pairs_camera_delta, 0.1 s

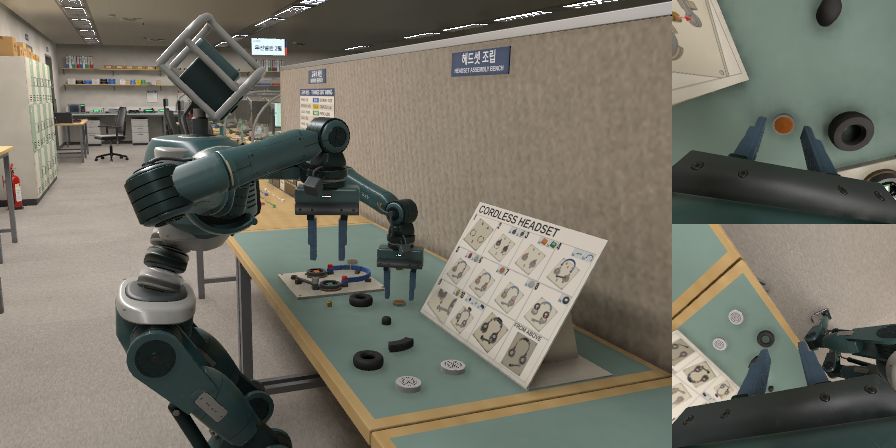R -15 52 1103, 0 98 21, -100 -1 4, 39. L 159 175 1541, -1 98 20, -98 -5 20, 49. Base. Camera 517, 0 -98 -21

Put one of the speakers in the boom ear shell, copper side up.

R: position x=+0 y=+0 z=+0 | L: position x=+1 y=+10 z=+2 | base forward=+0 left=+0 turn_left=+0.0
